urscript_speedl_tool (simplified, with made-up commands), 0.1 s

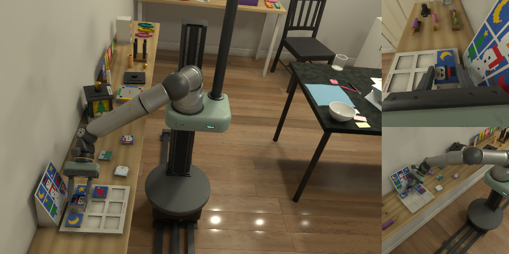R -294 903 690, 2 56 -83, -100 0 -2, 46. Base. Camera 1799, 6 63 78, 100 -10 0

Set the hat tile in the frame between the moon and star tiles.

speedl(in_tool([-0.035, 0.000, 0.025, 0.00, 0.00, 0.00]), a=5)
rq_move(173)
set_base([0.000, 0.000, 0.00])
